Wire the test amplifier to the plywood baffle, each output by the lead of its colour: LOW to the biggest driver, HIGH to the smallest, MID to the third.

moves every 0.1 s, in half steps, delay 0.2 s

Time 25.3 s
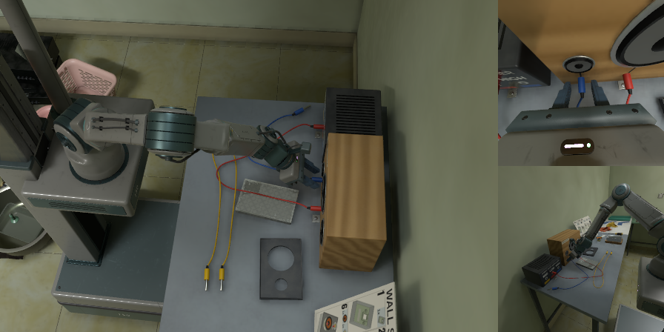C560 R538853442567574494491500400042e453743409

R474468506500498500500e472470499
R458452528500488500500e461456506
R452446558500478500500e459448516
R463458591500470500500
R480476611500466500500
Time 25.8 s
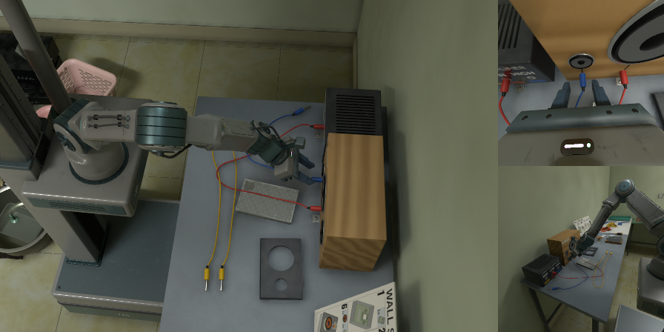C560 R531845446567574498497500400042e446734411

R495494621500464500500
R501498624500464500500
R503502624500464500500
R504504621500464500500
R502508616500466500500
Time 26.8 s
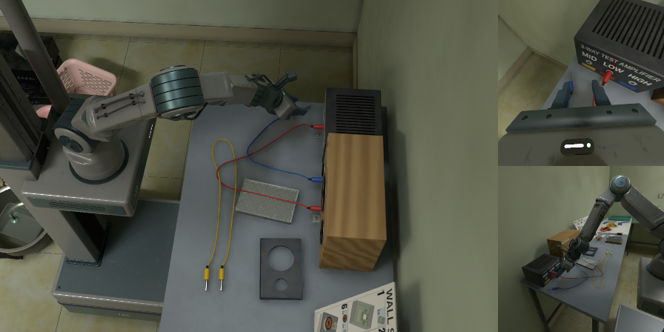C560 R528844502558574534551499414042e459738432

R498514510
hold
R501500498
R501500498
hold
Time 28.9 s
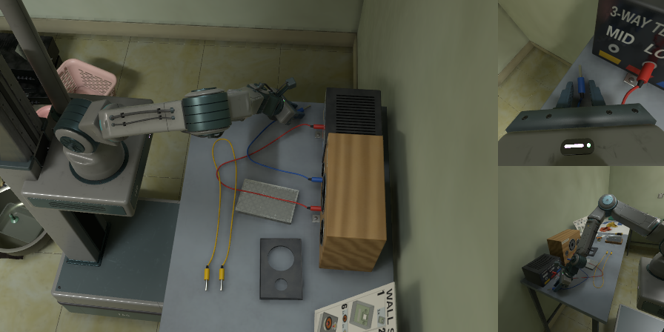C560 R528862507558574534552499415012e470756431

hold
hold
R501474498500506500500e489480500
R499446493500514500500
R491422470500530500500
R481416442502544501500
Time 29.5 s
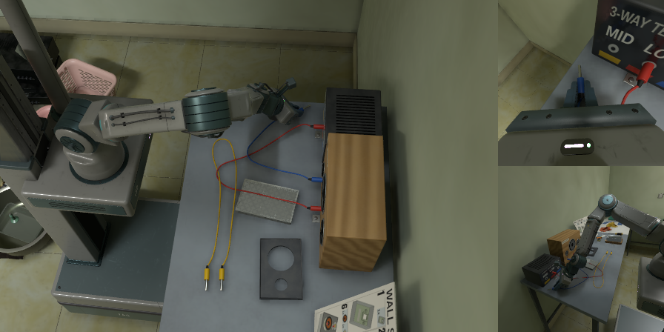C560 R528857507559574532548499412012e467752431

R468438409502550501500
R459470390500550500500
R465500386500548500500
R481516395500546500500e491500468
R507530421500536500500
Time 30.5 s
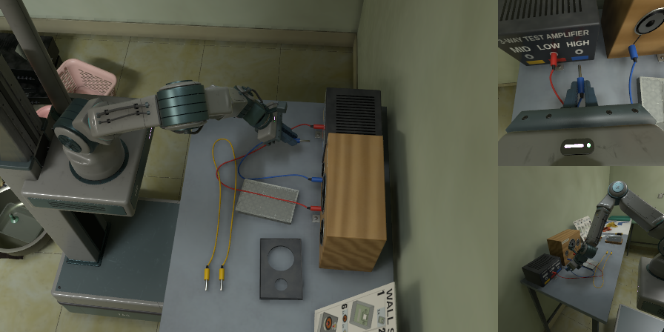C560 R525852473567574494491500400012e460743424

hold
hold
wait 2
R513498499
R529498499498500499500
R533500498
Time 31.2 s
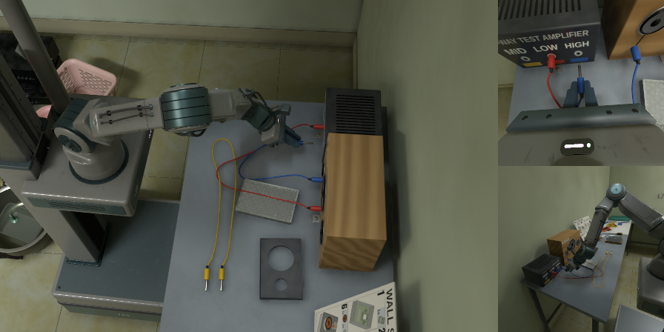C560 R527853473567574494491500400012e460743424

R531500498
R528498496500502500500
R523500497
R520500498
R519500497
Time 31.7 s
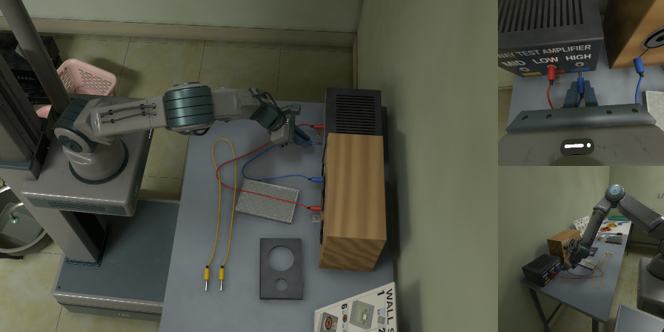C560 R534853472567574493490500401008e462745426

R519498497
R518498499501500498500e504510495
R519498497
R517498496499500497500
R517498496
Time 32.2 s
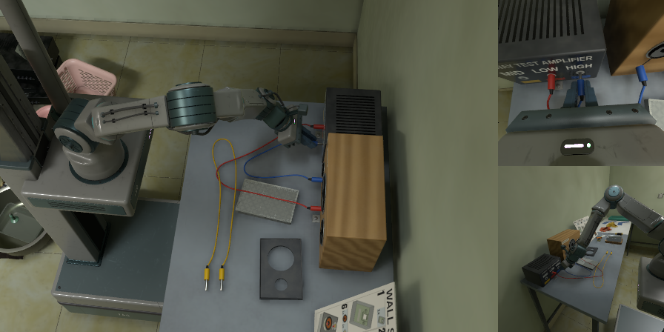C560 R538853472567574493490500400013e463747426

R520498498
R526498495
R528498494500500496500
R523498497
hold
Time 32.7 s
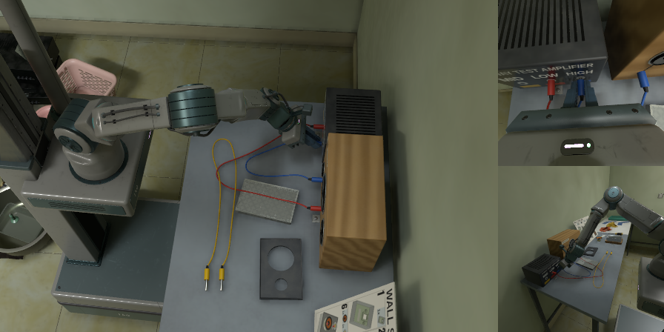C560 R541853472567574493490500400013e464747427

hold
R519496497
R521496496
hold
hold
R509498499
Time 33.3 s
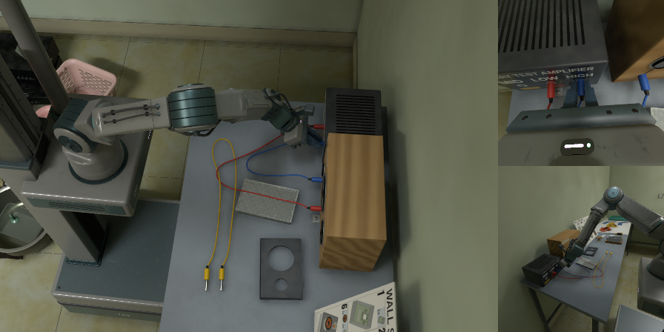C560 R541853472567574493491500400013e464747427

R497498503501500498500
R494498504
hold
hold
R497498503500500500529
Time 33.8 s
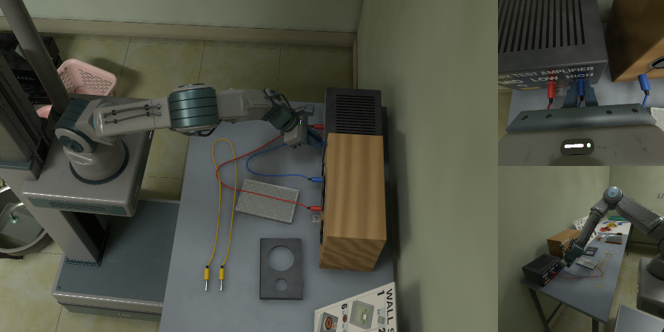C560 R541853472567574493490500400013e464747427

R497496503
hold
R498494499
R485482500
R466464499500502500500
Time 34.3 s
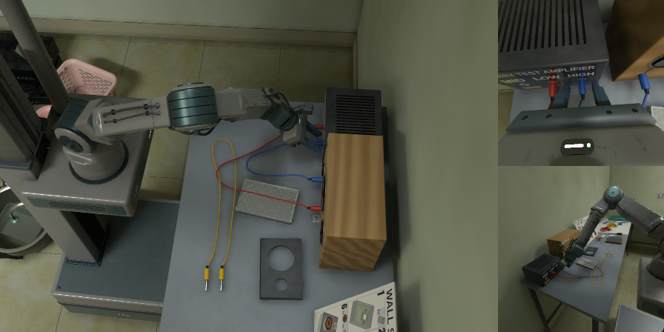C560 R541852472567574493491500400042e463746427

R441450480500512500500e456446492
R424446454500524500500e443436487
R417460423501536503500e441440485
R419476402501544503500e447452482
R425492387501550503500
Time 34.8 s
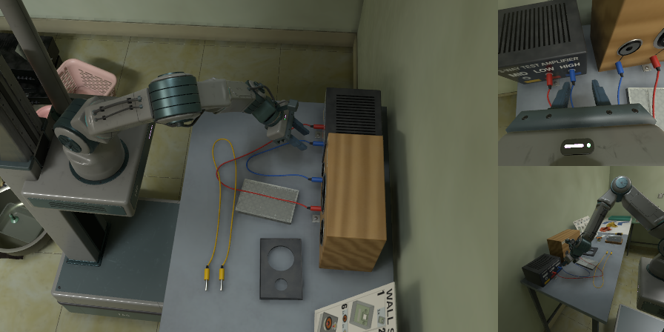C560 R526841464565574484476500403042e452733425

R430500382502550501500
R430502382502550501500
R428502382501552503500e462480476
R429500384501552503500e463482474
R429502384501550503500e463484474
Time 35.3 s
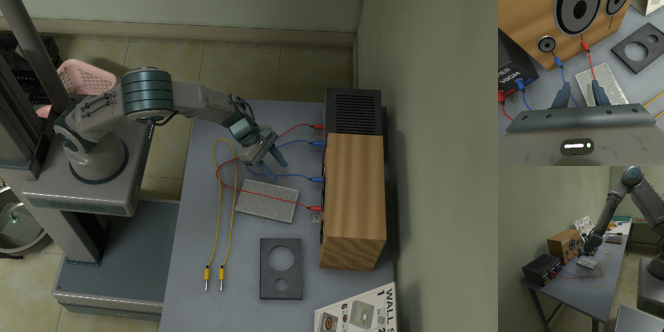C560 R506841431550575457434501425042e441726420

R428502386502550501500e462484476
R428502386502550501500e462486476
R428500386502550501500e464488477
R427502388501550503500e465492475
R428504392501548503500e468496474
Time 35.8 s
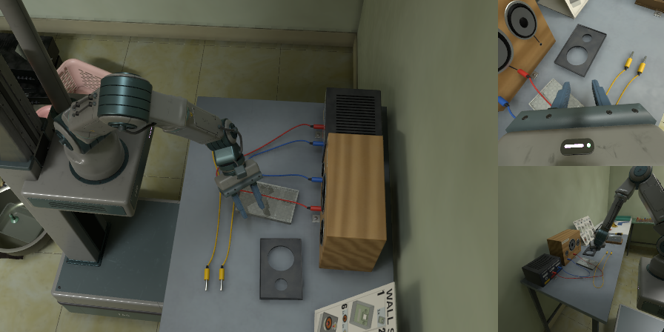C560 R490841405529577443410502456042e431722413

R432508398501546503500e474502470
R443514414502538501500
R455522432502528501500
R471526456500516500500
R485526474
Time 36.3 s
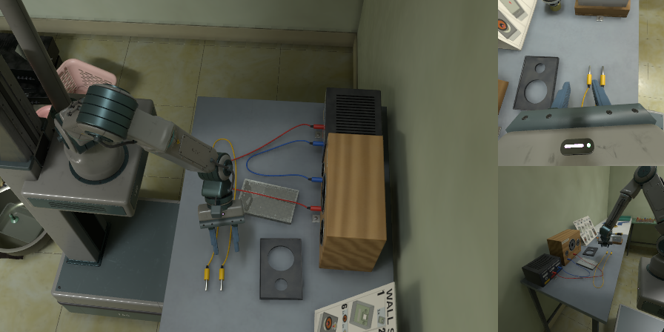C560 R473845380505578438400501493042e425723406

R495518491
hold
hold
hold
R500518496501504503488
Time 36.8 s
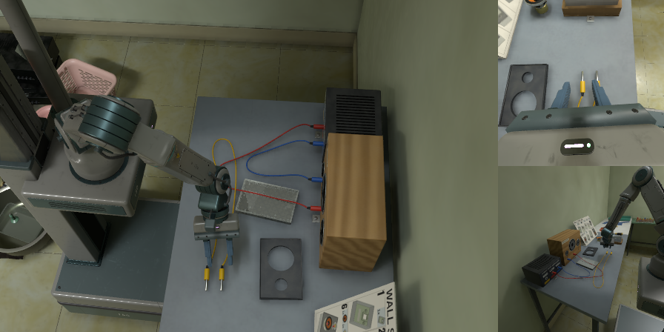C560 R472848378505578437400501494042e427726403

R499536491501508503500
R500550489501510503500
R499550491501508503500
R500544496e524540473
R500536500500502500500
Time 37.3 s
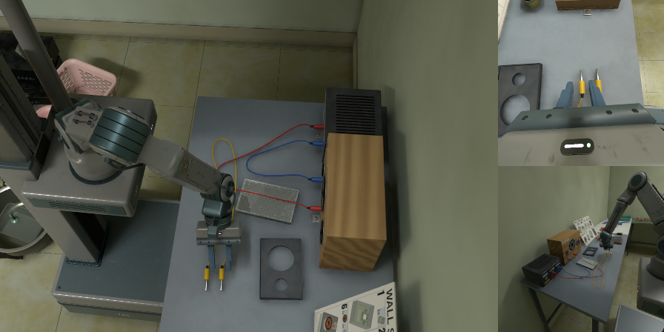C560 R472856376500578438400499500030e433733398

R500526500
R500518500
hold
hold
hold
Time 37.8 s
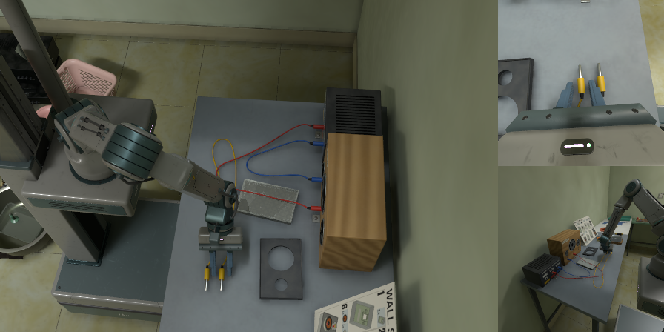C560 R472863376499578438400499501030e436739395

R499500502500500500470
hold
hold
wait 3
R500476500
R502448501500496500500
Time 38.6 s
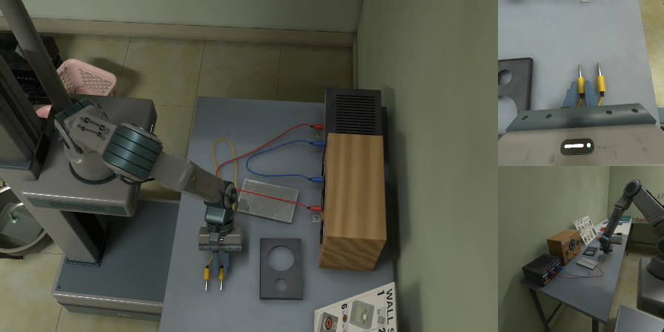C560 R472863376499578438400499501013e436738395

R507416509500486500500
R511398522500478500500e436418556
R521398548500470500500e436420567
R529410570500464500500e446432573
R538434591500462500500e468448571
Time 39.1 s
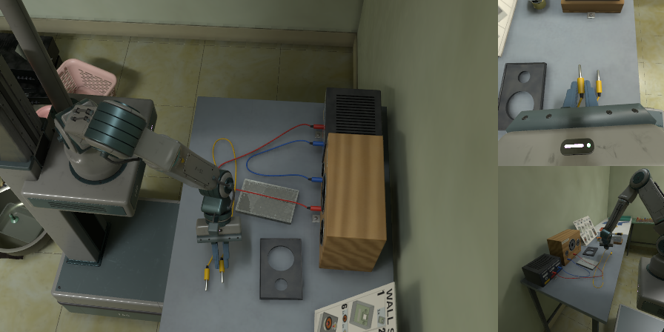C560 R474845379506578438401499490013e424722406

R542456604502462501500e486466559
R545480612502462501500e504482543
R546492614501462498500e518496531
R546502619501462498500e528504522
R546508619500462500500
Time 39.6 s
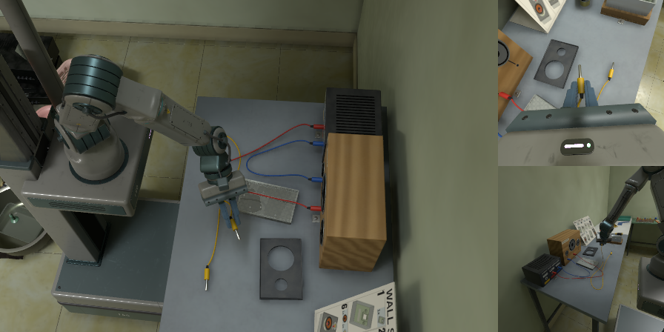C560 R484832407528578445411499454013e421714420

R544510618502464501500
R544510618502462501500
R544510618501462498500e548520515
R544510618501462498500e551526512
R544510618502462501500
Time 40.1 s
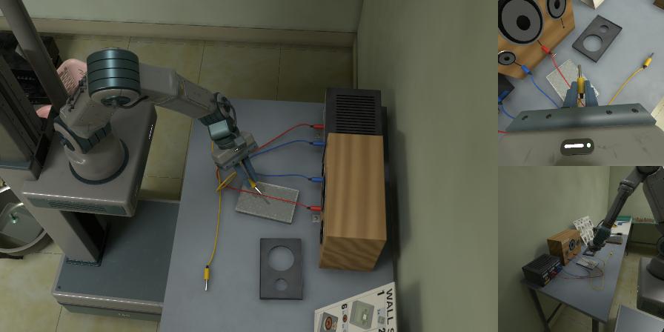C560 R495834437545578457431500428013e432718425

R542510619500462500500
R542510619501462498500
R544510620501462498500e552532526
R544510620502462501500e552536526
R542512619502462501500e551538528
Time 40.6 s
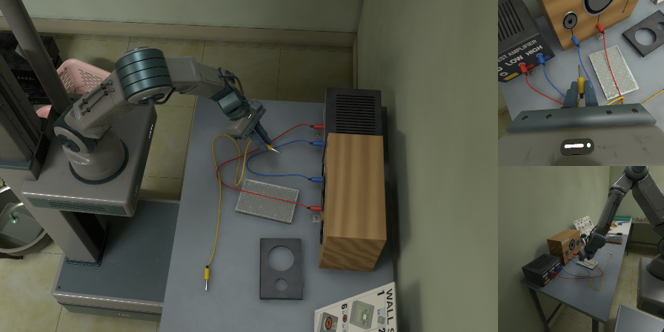C560 R506837468557578474459500409013e445725432

R545516616500462500500e552542532
R549522611501464498500e553548535
R552532595501474498500e555554535
R552538573501484498500
R550544542
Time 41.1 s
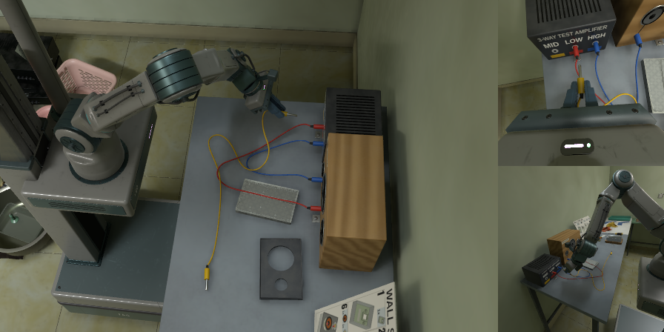C560 R517841495561579492486500401013e459736440

R543544516
R532536500502500501500
R521524496
R510514497
hold
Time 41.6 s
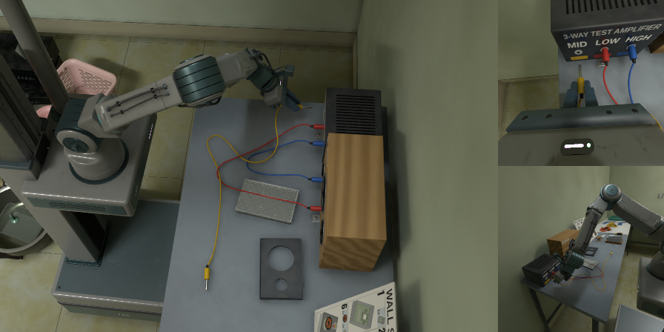C560 R528852503561579495491501400013e467747444

R501500498
hold
hold
hold
R513500499498500499500
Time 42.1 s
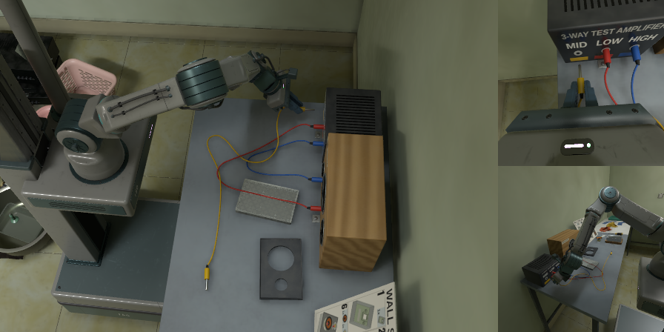C560 R528852502561579495491501400013e467748444

R528502501498498499500
R532504500498498499500e509516499
R531502498e508516497
R525498497e505510498
R523498497
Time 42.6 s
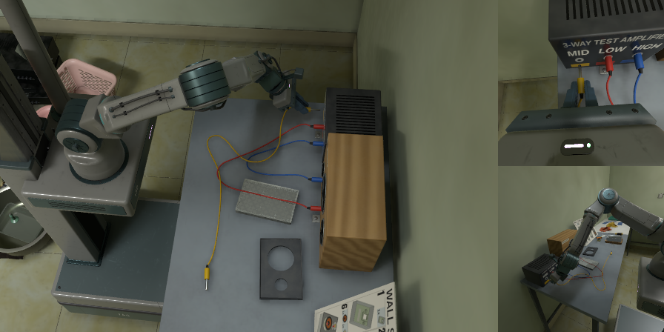C560 R534853502562578495492500400013e469750444

R520500498
R520500498501500498500
R519500497
R520498498
R519498497499500497500
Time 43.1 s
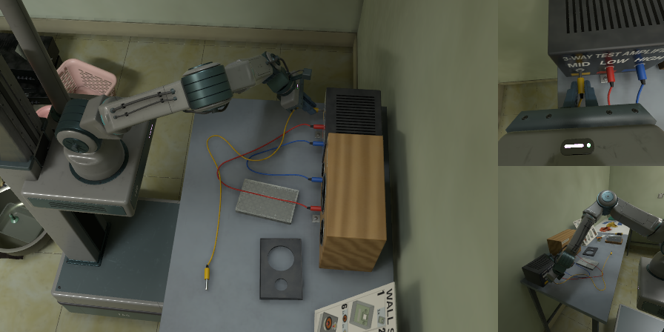C560 R539853502562578495492500400013e470752444

R519498497
R523498497
R526498495
R528496494
R531496493500500496500
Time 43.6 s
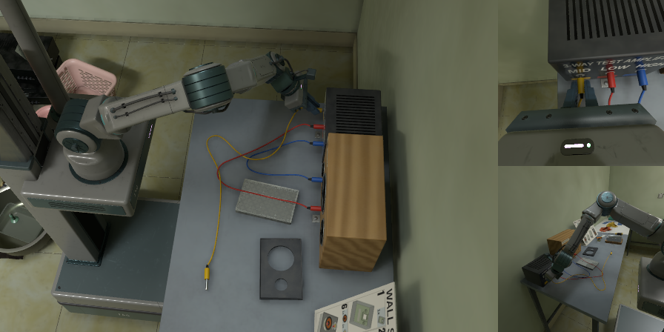C560 R542853502562579495492500400013e470753445

R526496494
hold
R525496493
hold
R522496494
R510498497
R497498503500502496500e501500498
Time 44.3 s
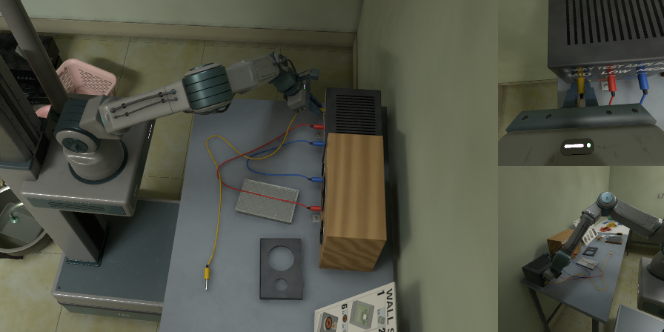C560 R543853501561579495492500400013e470753445

R495498502
R495498502500500500500
hold
R495498502500500500500
hold
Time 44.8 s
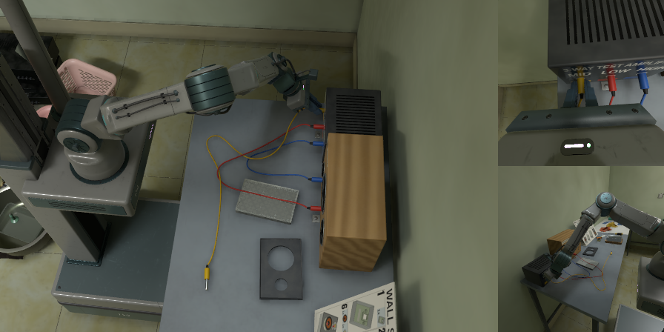C560 R543853501562578495492500400013e471753444

hold
R495498502500500500529
R497496503
hold
R498494499
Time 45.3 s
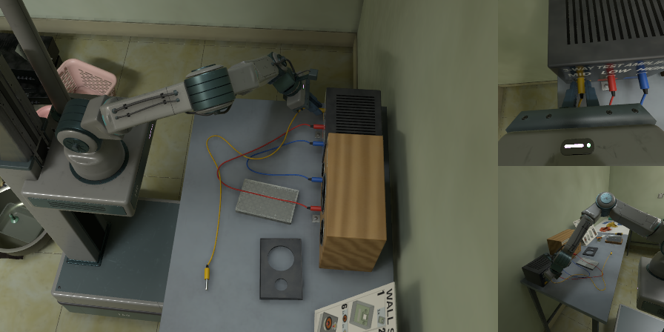C560 R542853502562578495492500400042e470753445

R487482499
R471464497
R449448483500504500500
R432444459500510500500
R425456430500522500500e448436468
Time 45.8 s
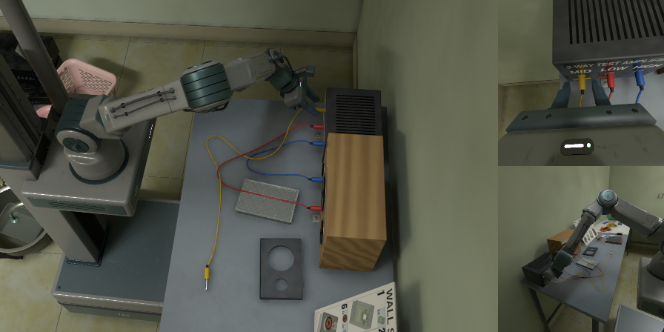C560 R537846501562578494491500400042e466746444

R428474408500532500500e454448466
R434492393499538502500e458458465
R436498387499538502500e462464467
R437502385500538500500e462470467
R438502388500540500500e463470470
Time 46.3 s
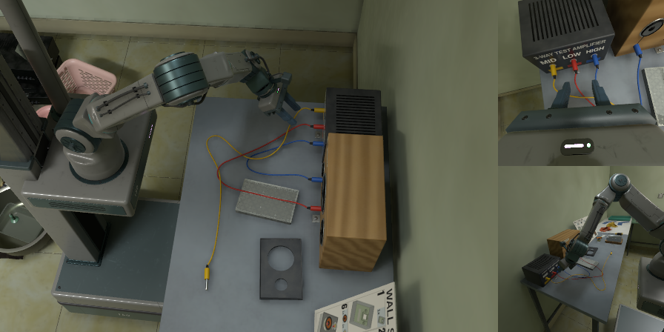C560 R521840481560578480469500405042e454733435

R438502388500540500500e462474471
R438500388499540502500e460474471
R436502387499538502500e460476471
R437502390500538500500e459478472
R437502390500538500500e459480472
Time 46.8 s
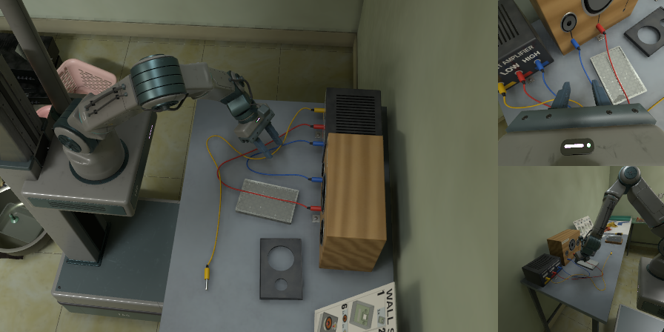C560 R505840452550578462439500421042e444726427

R437500390500540500500e459480472
R435500389499540502500e461482475
R435502391499538502500e461484475
R436502392500538500500e461486473
R436500392500538500500e461488473
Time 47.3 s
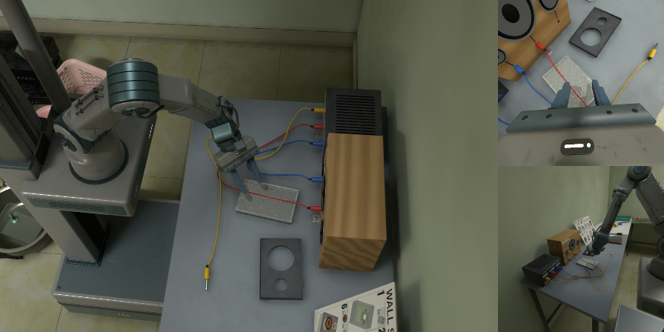C560 R487841421532578446414500449042e434721420

R436502392500538500500e461492473
R436502393500538500500e463494474
R436504398500536500500e468498472
R442508405500534500500e474502470
R451516419500526500500e485510468
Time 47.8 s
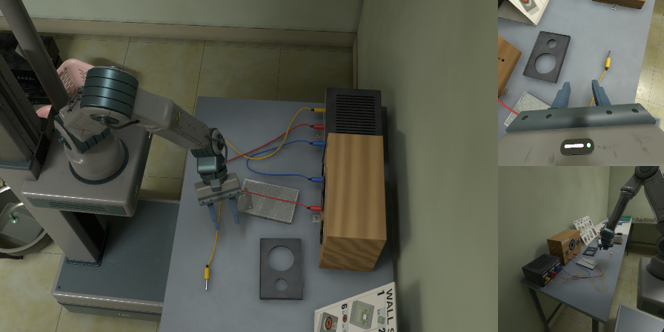C560 R471841393513578439402501480042e424718413

R461522436499518502500e492516466
R476524460
R488524478
R495516491
hold
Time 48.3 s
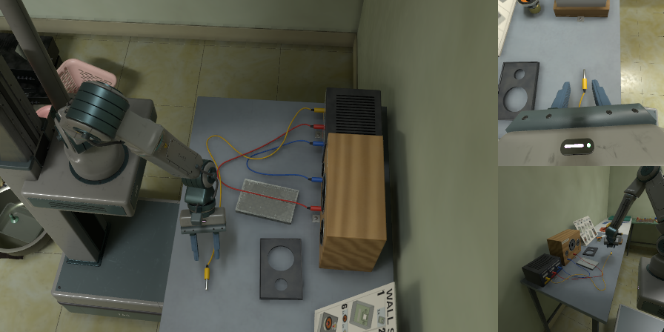C560 R463846379504578438400500493042e422722405

hold
R502500501500502500500
R502500501
hold
R500502500500500500488
